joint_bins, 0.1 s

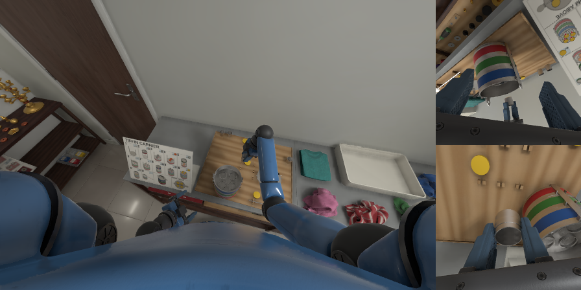R joints -5 15 93 14 -108 -88, 516 -126 196, -3 24 -97, -99 -12 0, 36. L joints 9 -59 144 31 -53 -84, 233 147 241, 59 -32 -74, 76 52 38, 94. Torso joints 827. Base. Camera 100 5 940, 55 4 -84, 7 -100 0

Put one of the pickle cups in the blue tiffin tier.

118 127 133 128 124 128 2 128 128 128 128 128 128 255 128 128 128 128
